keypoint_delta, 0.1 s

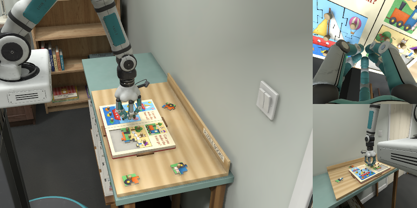R -109 824 1242, 0 100 0, -28 0 -96, 16, tips 0 -17 145, 14 -4 145, 9 13 145, -9 12 145, -14 -4 145. Base. Camera 911, 1 53 85, 100 -1 0

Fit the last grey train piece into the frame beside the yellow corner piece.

R492500561501500506498500495t500498502i504498502m502503502r498503502l496499502 B500500500
